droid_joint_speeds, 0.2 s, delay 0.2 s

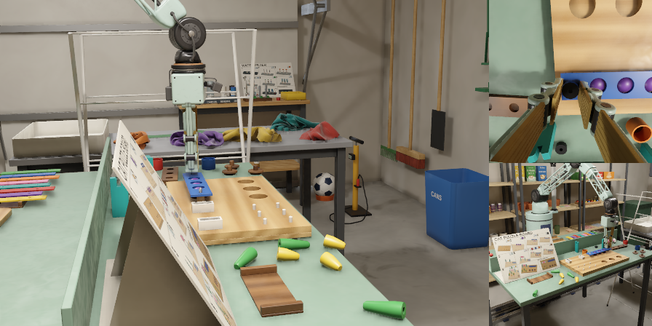R joints -7 55 82 0 42 -163, 932 117 83, 0 1 -100, -17 -98 -1, 29. Torso joints 229. Base. Camera 782 -1412 396, 18 96 -20, 98 -19 -2

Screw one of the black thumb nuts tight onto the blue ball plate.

[0.00, 0.00, 0.01, -0.01, -0.01, 1.56, 1.00, 0.000, 0.000, 0.000, 0.00]
